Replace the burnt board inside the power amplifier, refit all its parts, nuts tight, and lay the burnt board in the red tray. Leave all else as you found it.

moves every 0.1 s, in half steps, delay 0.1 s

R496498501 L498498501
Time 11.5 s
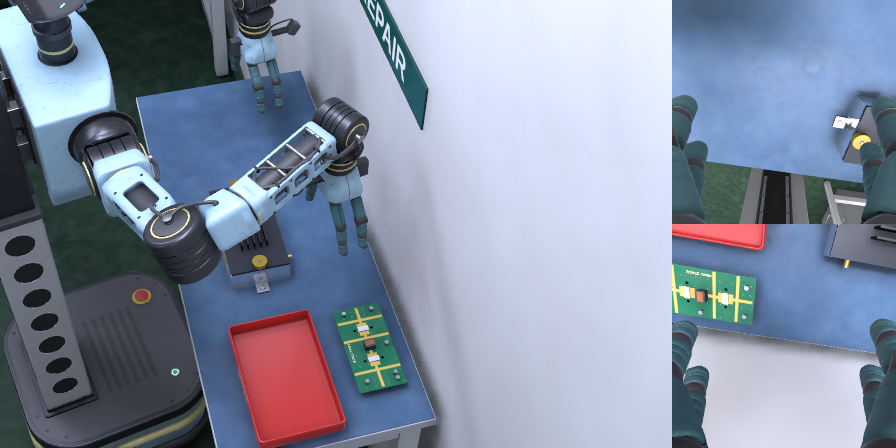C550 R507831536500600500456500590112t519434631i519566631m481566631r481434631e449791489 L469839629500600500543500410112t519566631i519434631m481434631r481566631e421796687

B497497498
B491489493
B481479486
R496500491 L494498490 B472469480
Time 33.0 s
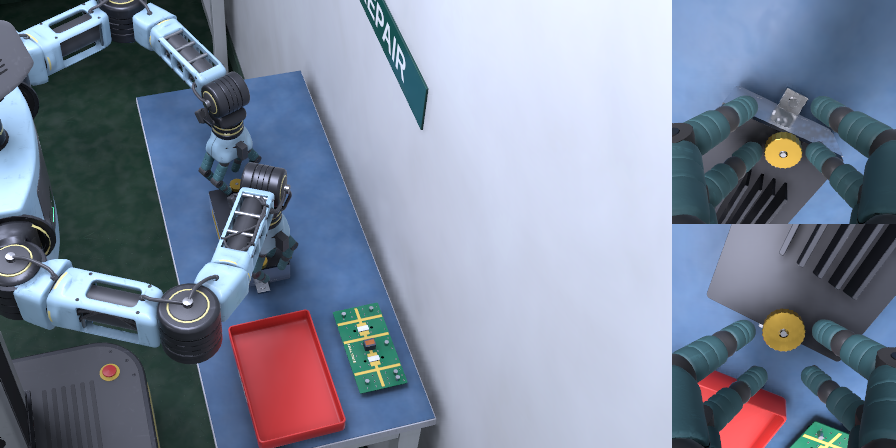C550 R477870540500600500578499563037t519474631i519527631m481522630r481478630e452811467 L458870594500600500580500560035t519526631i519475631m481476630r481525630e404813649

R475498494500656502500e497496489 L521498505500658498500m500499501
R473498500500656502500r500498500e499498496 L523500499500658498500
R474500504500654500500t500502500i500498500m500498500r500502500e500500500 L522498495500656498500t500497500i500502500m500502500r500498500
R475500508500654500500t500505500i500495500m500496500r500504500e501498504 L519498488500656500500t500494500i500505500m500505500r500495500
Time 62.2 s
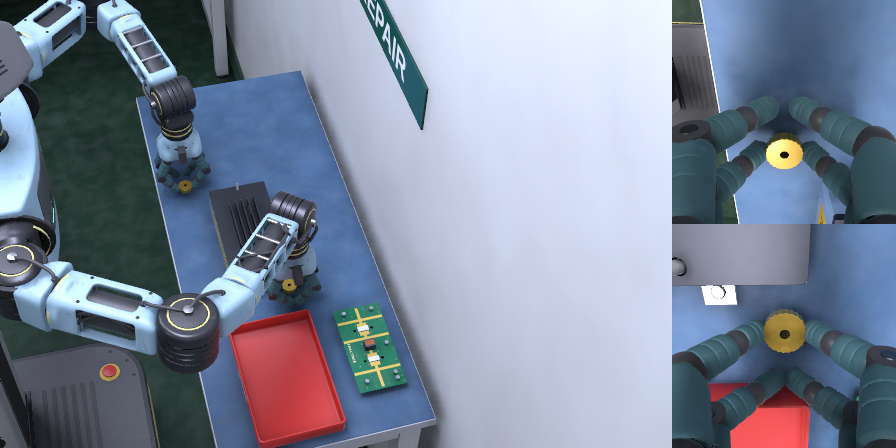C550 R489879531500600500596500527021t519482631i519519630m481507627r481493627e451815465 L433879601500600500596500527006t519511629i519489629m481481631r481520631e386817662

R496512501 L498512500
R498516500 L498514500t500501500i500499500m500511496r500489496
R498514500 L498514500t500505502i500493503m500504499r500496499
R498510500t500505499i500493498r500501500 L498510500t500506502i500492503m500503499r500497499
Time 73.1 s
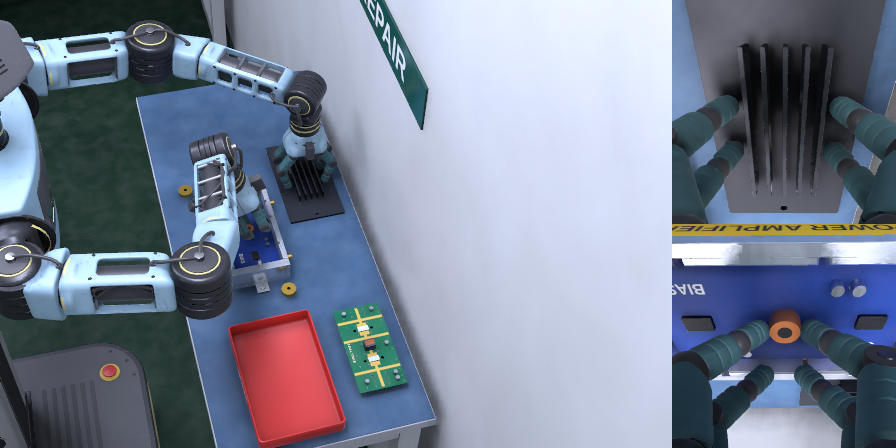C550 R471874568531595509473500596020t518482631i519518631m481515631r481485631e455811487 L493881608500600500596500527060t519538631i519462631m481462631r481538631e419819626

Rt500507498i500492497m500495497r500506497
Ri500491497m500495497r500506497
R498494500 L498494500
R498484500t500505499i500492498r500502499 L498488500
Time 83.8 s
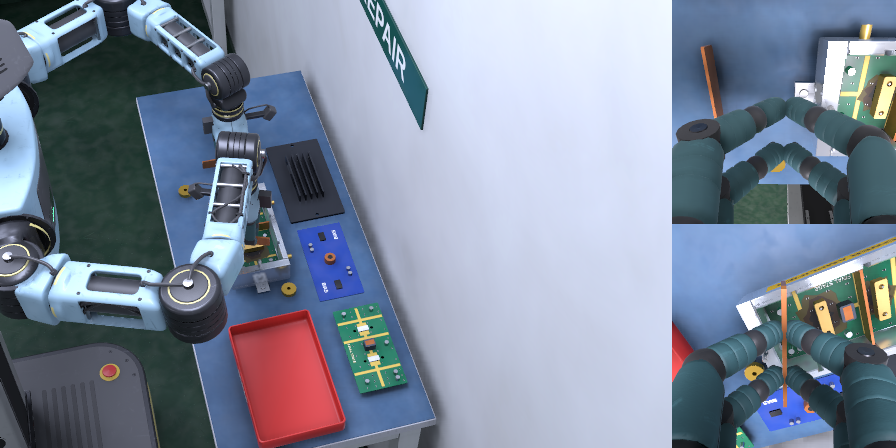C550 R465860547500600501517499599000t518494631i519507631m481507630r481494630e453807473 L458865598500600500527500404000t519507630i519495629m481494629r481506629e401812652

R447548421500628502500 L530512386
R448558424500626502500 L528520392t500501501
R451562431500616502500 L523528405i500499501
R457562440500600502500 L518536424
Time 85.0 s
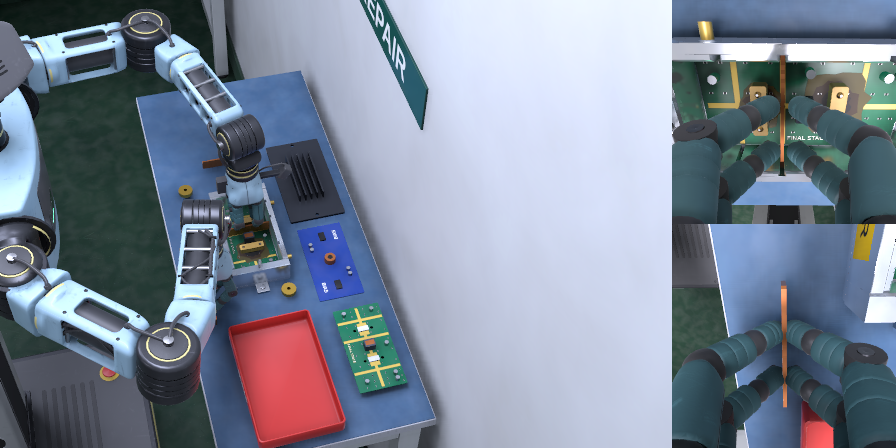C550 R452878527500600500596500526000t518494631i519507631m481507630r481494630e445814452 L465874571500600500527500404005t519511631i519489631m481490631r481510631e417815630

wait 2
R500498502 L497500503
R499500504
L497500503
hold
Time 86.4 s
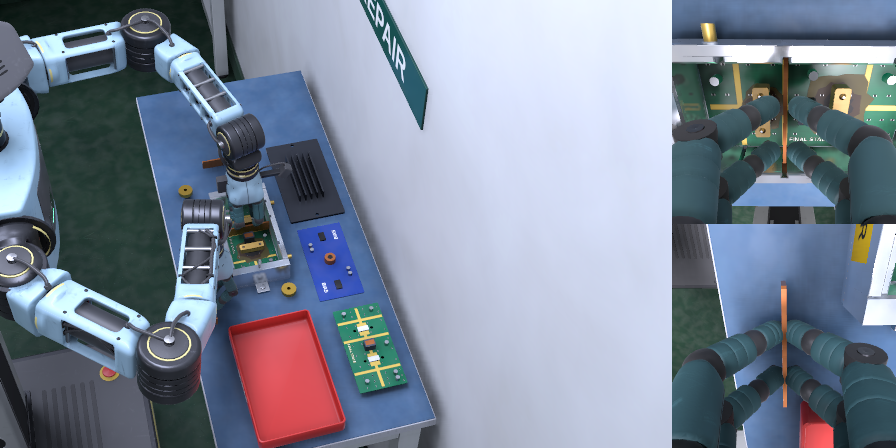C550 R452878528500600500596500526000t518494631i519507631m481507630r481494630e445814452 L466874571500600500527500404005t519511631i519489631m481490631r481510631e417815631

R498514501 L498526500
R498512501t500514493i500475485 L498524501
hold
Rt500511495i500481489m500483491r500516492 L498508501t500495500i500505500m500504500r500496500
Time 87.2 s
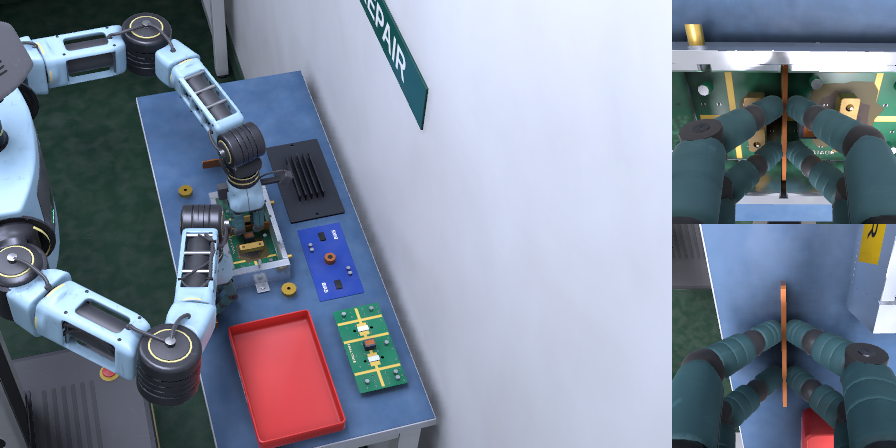C550 R452881527500600500596499526000t518492631i519508631m481508630r481492630e445815452 L466879571500600500527500404000t519508632i519492631m481492631r481509632e417818630

Rt500494500i500506500m500506500r500494500 Lt500484491i500523486m500522486r500477486
R498500500t500496500m500504501 Lt500485492i500522487m500521487r500478487
Ri500502500r500497501 Lm500520488
Lt500486493i500521488r500479488
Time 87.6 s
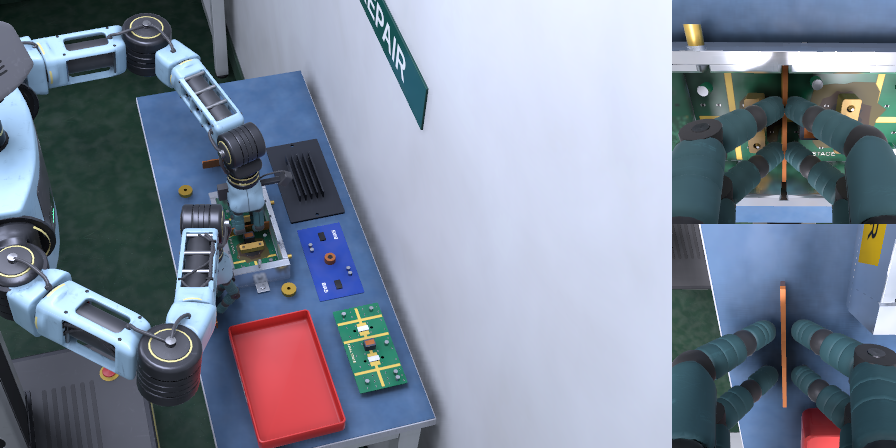C550 R452881528500600500596500526010t518487631i519513631m481513630r481488631e445815452 L466879571500600500527500404000t519507630i519494630m481494630r481507630e417818630

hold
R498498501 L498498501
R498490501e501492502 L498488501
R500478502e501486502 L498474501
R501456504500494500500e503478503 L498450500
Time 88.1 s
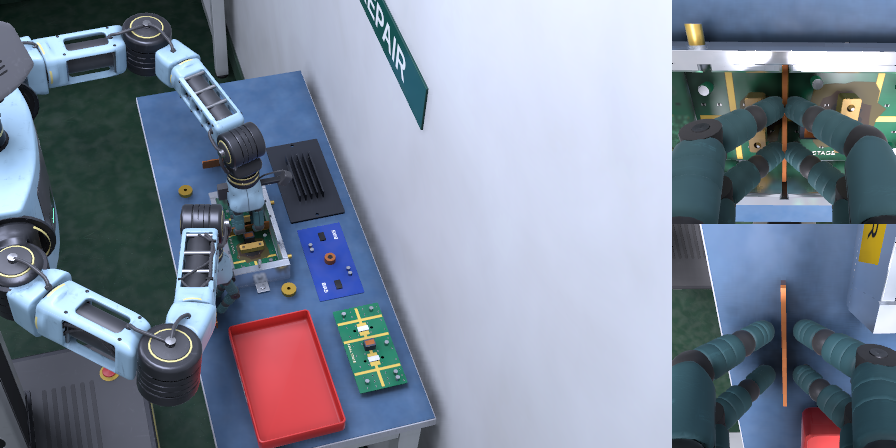C550 R452881527500600500596500526012t518486631i519514631m481514631r481486631e445815452 L466878571500600500527500404000t519507630i519494630m481494630r481507630e417818630

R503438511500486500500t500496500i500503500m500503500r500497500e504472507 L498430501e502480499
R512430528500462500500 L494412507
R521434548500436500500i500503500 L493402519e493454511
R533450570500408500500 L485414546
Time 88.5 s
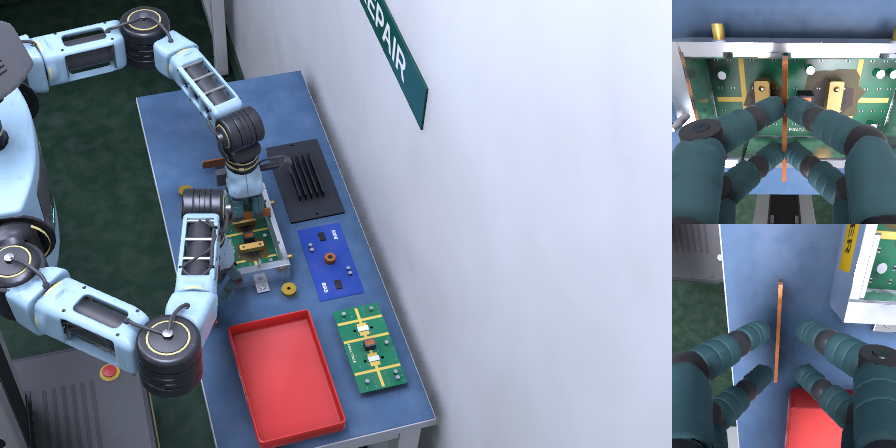C550 R453871530500600501593500538017t518483631i519516631m481516631r481483632e446811453 L466867572500600500527500404000t519507630i519494630m481494630r481507630e417814631

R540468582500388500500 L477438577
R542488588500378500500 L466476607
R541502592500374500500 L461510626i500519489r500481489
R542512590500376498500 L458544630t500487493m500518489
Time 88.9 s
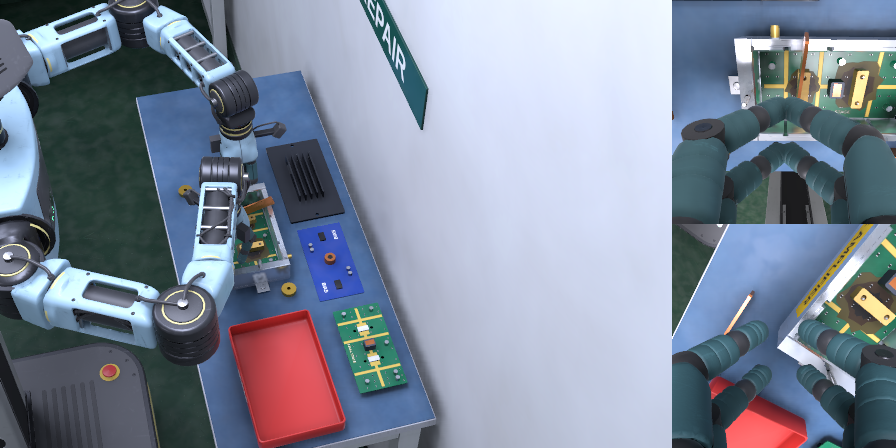C550 R460866542499600500554500584019t518482631i519517631m481517631r481483632e451808465 L462858584501600500527500404000t519505630i519496629m481496629r481505629e412808639

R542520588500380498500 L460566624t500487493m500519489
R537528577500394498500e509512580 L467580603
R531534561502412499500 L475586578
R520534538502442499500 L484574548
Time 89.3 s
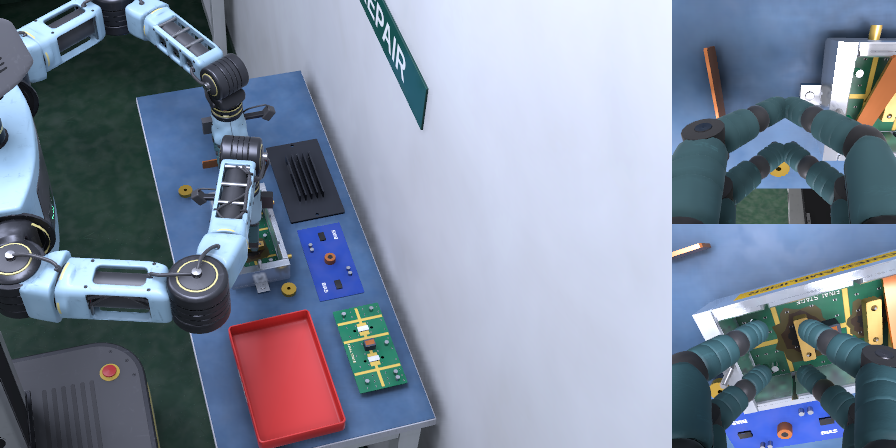C550 R467870557499600499492501600019t518482631i519517631m481517631r481483632e454811480 L457869604501600500527499404000t519506630i519495630m481495629r481505630e400813653

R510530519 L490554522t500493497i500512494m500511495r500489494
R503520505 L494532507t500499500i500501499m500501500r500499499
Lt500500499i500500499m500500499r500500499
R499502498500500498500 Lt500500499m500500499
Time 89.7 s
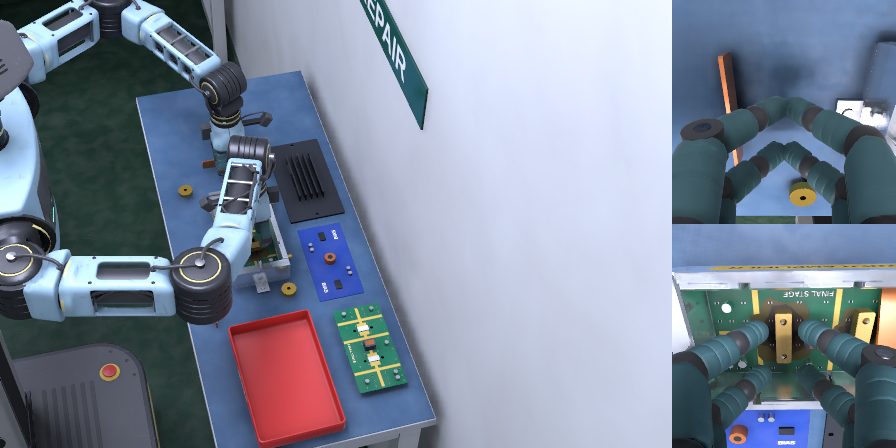C550 R469874560499600500473500596019t518482631i519517631m481517631r481483632e455813485 L455877608500600500527500404000t519507630i519494630m481494630r481507630e396817656

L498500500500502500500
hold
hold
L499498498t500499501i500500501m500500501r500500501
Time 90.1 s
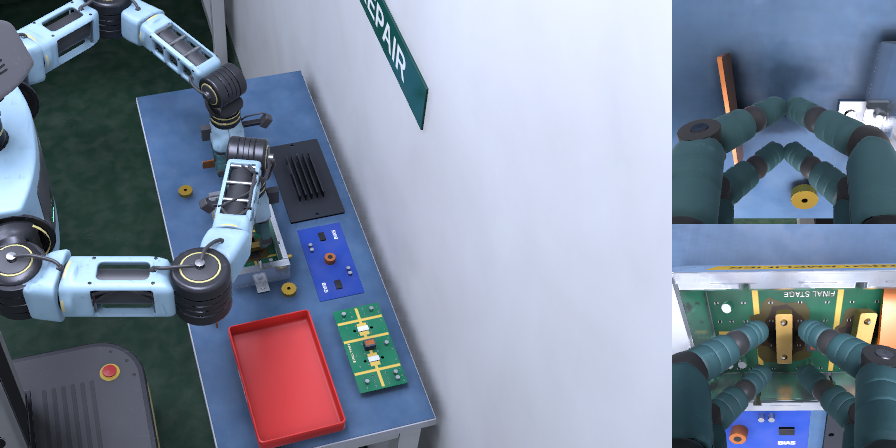C550 R469874560500600500473500596019t518482631i519517631m481517631r481483632e455813485 L455878608500600500526500403000t519508630i519494630m481493629r481507630e396817656

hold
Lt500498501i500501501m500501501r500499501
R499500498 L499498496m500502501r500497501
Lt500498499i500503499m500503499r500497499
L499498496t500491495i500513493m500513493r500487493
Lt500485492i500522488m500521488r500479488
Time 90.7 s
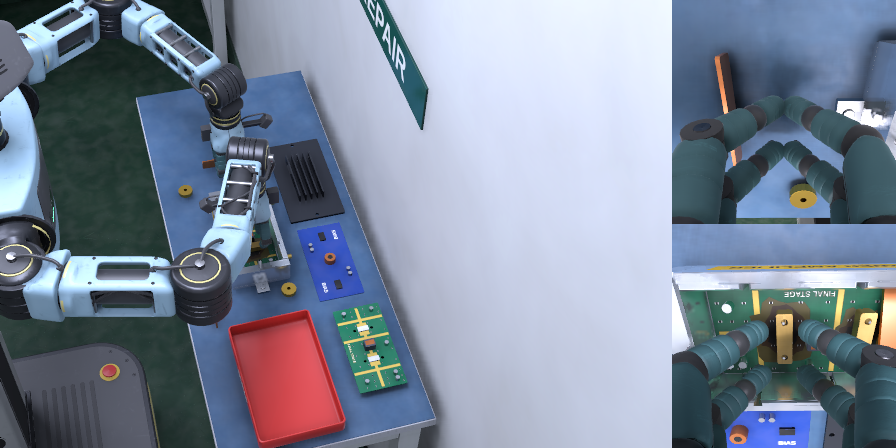C550 R469875560500600500473500596019t518482631i519517631m481517631r481483632e455813485 L455878608500600500526500403000t519506631i519493631m481493631r481507631e396817656

Lt500491496i500513494m500513494r500487494
Lt500499500i500503499m500502499r500497499
Lr500498499
R499496498t500496500i500504500m500504500r500496500 L499496498t500500499i500502499m500501499r500499499
R499492498 L499490498t500504500i500497500m500497500r500503500
R498484500 L496478499496500499500t500509500i500491500m500492500r500508500e495486505
R499476506501500496500 L494466501492500498500t500509500i500490500m500491500r500509500
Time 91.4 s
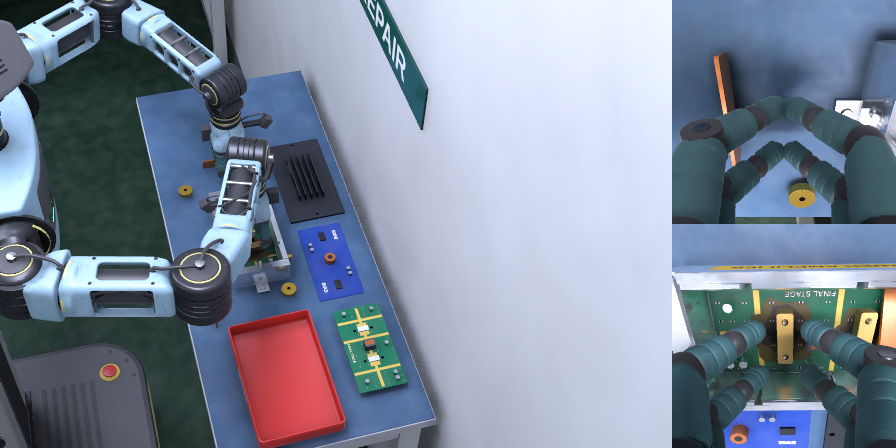C550 R469874560500600500473500596024t518479631i519520631m481520631r481480632e455813485 L455877608500600500526500403000t519508631i519493631m481493630r481507631e396817656

R499472514502500492500 L491452502483500494500t500506500
R503468523503502486500 L489440503475498492500i500497500
R504468534504502483500 L485434504464498489500r500501500
R506470545508502477500 L481428504456500487500
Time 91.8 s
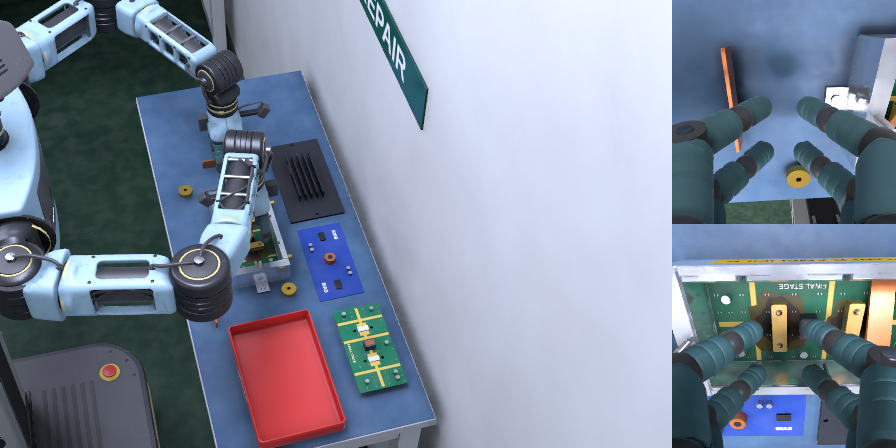C550 R469871561502600501474500596027t518478631i519521631m481521631r481479632e455811486 L455872608502600494526494404016t519516631i519484631m481485630r481515631e392815659

R506476551509502473500 L478428505450500486500t500499500m500500501
R507484555509504471500 L476432506446500485500i500501500m500501500r500499500
R507492557509504469500 L476442505444500484500m500501500
R509498556509504469500e494486544 L478454505446500485500m500501500
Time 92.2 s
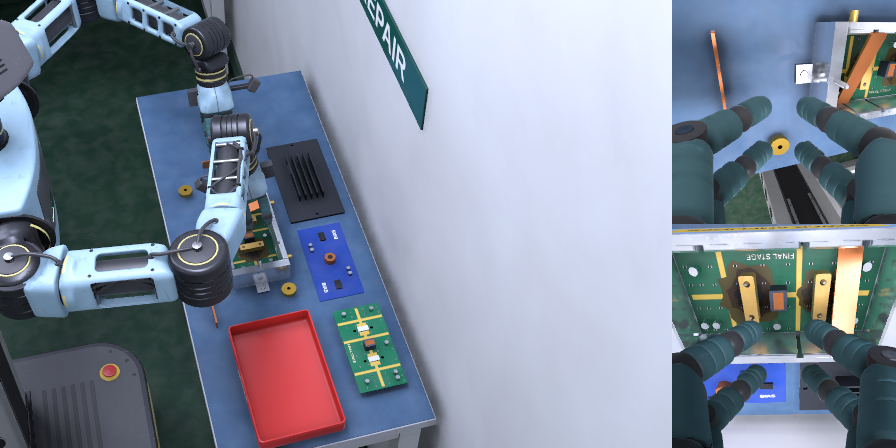C550 R471866569515599504475500597027t518478631i519521631m481521631r481479632e454808491 L452861608509595470525469408016t519516631i519484631m481484631r481516631e380814665

R508502551509504471500 L480468505449500488500
R508502545508502475500 L481480504455500489500
R506504536507502481500 L485490503463500491500
R502506525505502487500 L490496500473500491500
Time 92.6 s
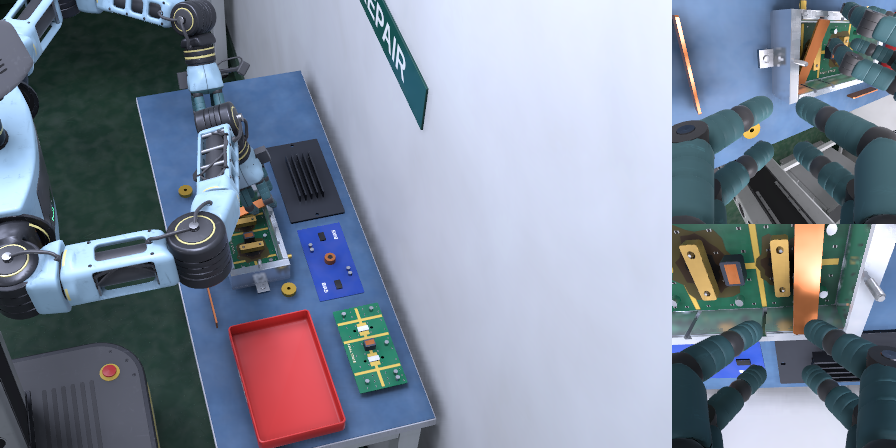C550 R473866579532594508477500597027t518478631i519521631m481521631r481479632e453806498 L448853609516579441521439424015t519515631i519485631m481485631r481515631e368816668

R501506515502500490500 L494498499
L496500499492500498500
R500500500
hold
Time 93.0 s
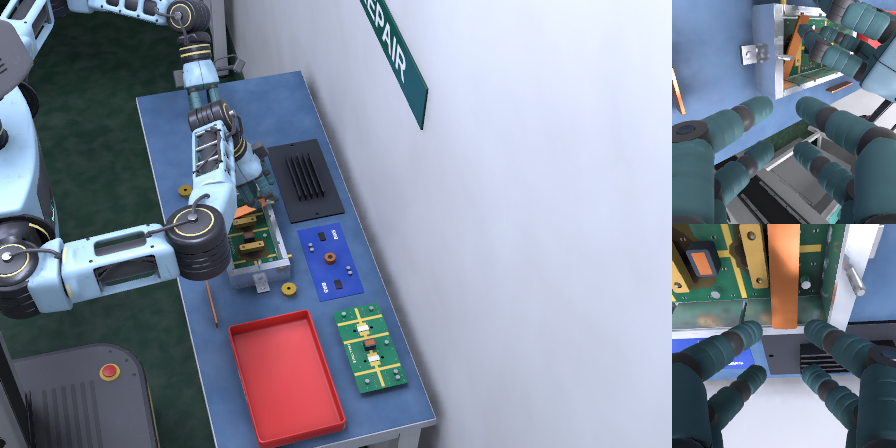C550 R474867583539592509478500597027t518478631i519521631m481521631r481479632e453807502 L447852609519571432519430431014t519515631i519485631m481485631r481515631e364817669

hold
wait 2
R499500498502500500500
R499504498
R499512498
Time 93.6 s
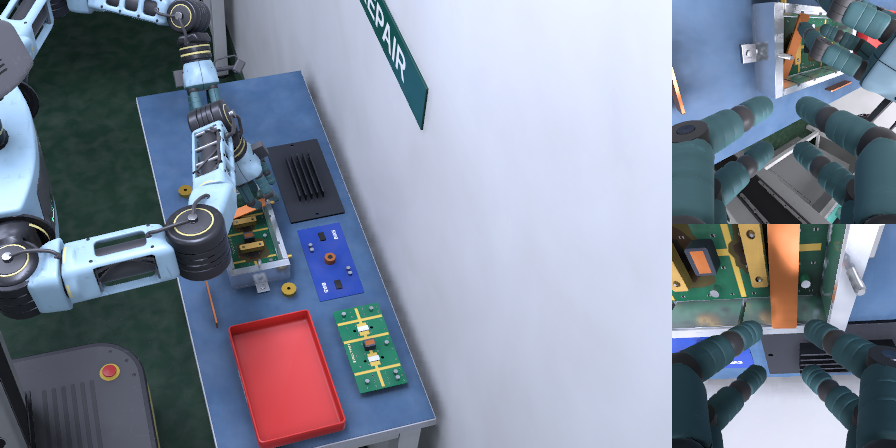C550 R474867583539592510477499597027t518478631i519521631m481521631r481479632e453807501 L447852609519571432519429432014t519515631i519485631m481485631r481515631e363817669

R499522498
R499526498
R499526498 L499498498
R499520498
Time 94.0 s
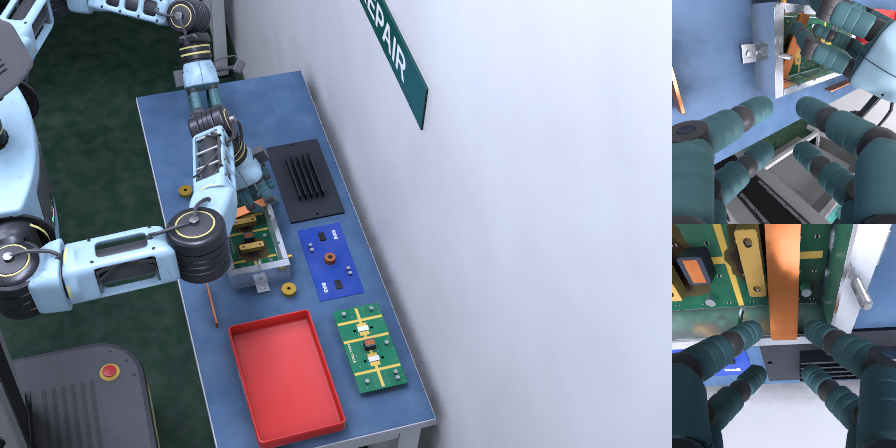C550 R474871583539592510477499597027t518478631i519521631m481521631r481479632e453808501 L447852609519571432519429432014t519515631i519485631m481485631r481515631e364817669

R499516498t500505500i500494500m500494500r500506500
R498510500
R499506498t500505500i500494500m500494500r500506500
Rt500505500i500495500m500496500r500504500
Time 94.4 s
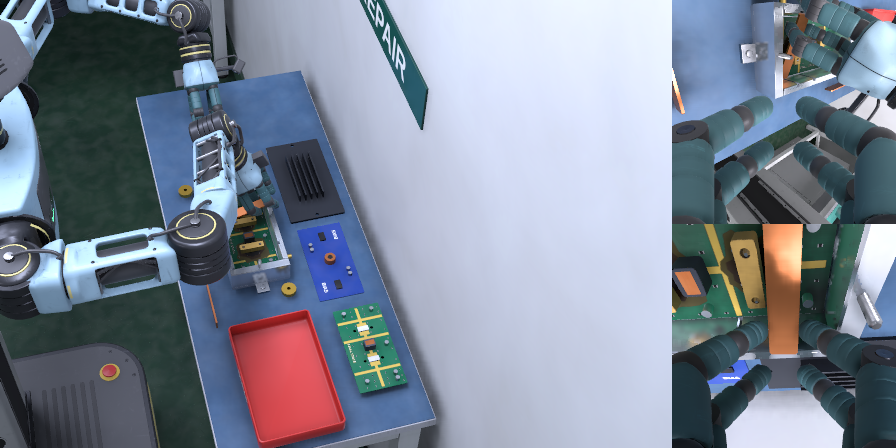C550 R474873583539592510477499597020t518482631i519518632m481517631r481482632e453810502 L447852609519571432519429432014t519515631i519485631m481485631r481515631e364817669

R499500498t500503499i500494498m500495498r500505498
Rt500507497i500487494m500489495r500512495
Rt500511495i500480491m500483492r500517492
Rt500512495i500480491r500515493
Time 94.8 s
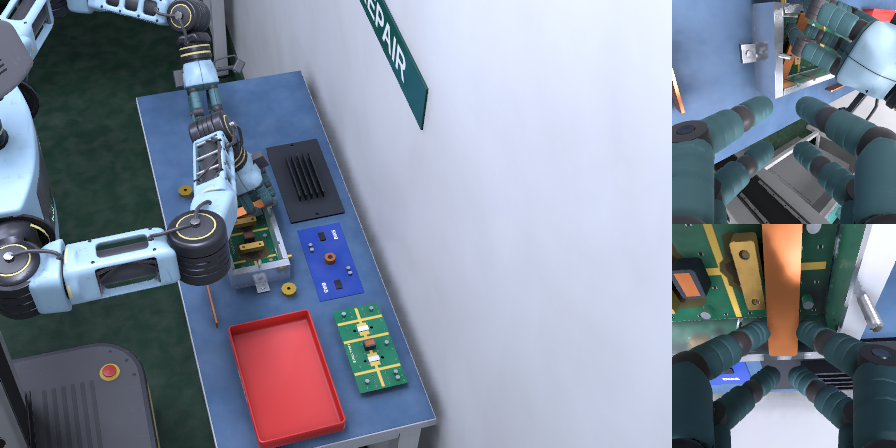C550 R474874583539592510477499597015t518484631i519515631m481508629r481492629e453810502 L447852609519571432519429432014t519515631i519485631m481485631r481515631e364817669

Rt500513495i500480491m500489495r500511495
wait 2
R499496498
R500494498
R500490498
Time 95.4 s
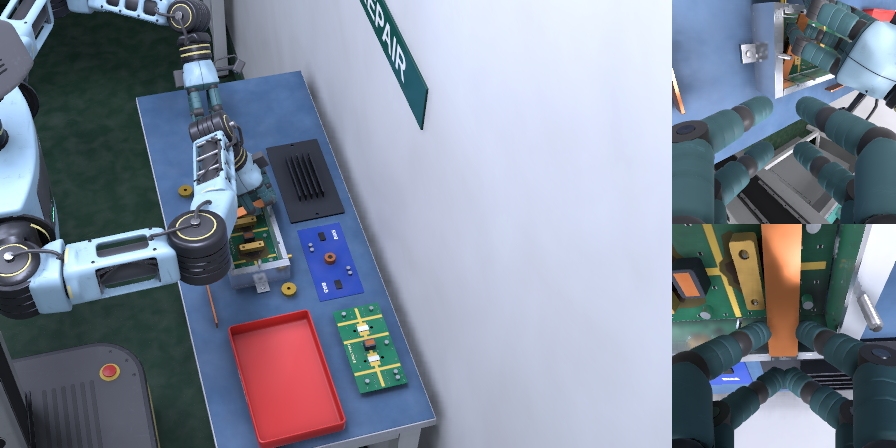C550 R474874583539592510477499597014t518484630i519515631m481506628r481494628e453810502 L447852609519571432519429432014t519515631i519485631m481485631r481515631e364817669

R502484499
R502476499
R504468499
R502462499
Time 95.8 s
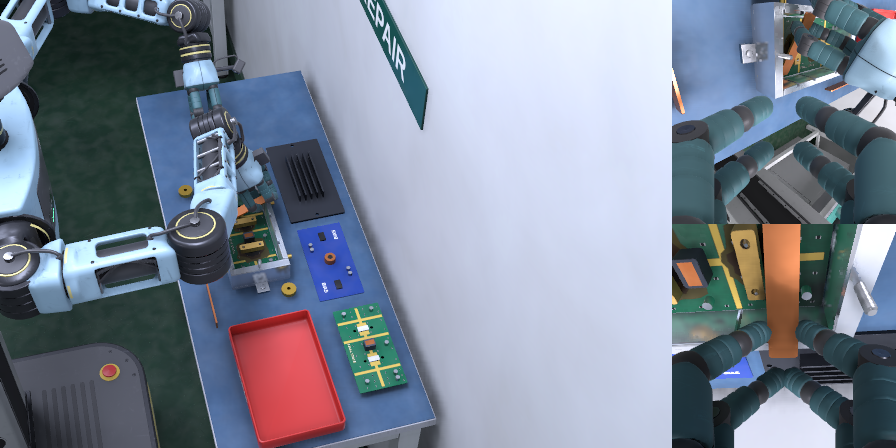C550 R474871583539592510477499597014t518484630i519515631m481506628r481494628e453809502 L447852609519571432519429432014t519515631i519485631m481485631r481515631e364817669

R500460498
R500460498
R499462498
R499470498
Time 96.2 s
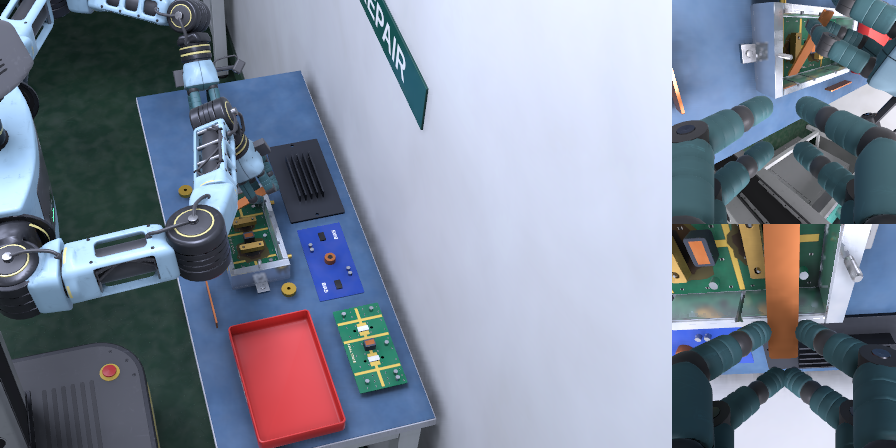C550 R475865583539592510477499597014t518484630i519515631m481506628r481494628e453807501 L447852609519571432519429432014t519515631i519485631m481485631r481515631e364817669

R497476497
hold
R499492498
hold
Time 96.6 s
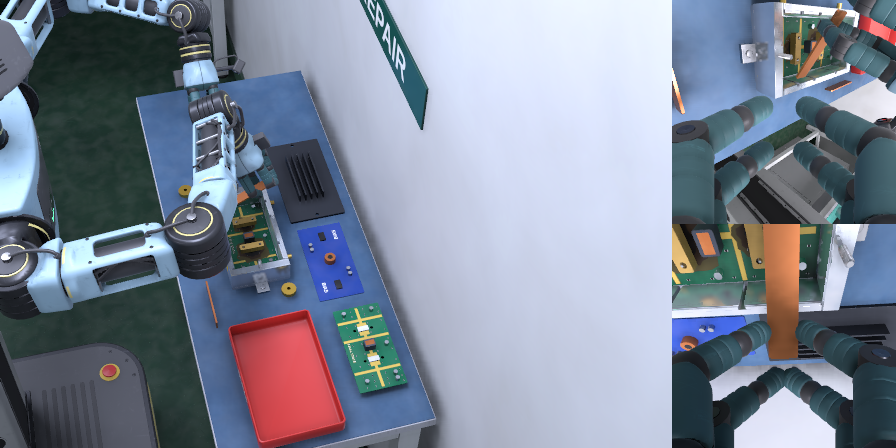C550 R475861583539592510477499597014t518484630i519515631m481506628r481494628e453805501 L447852609519571432519429432014t519515631i519485631m481485631r481515631e364817669

hold
hold
R499494498
R499488498503500503500
R498480500510496511500
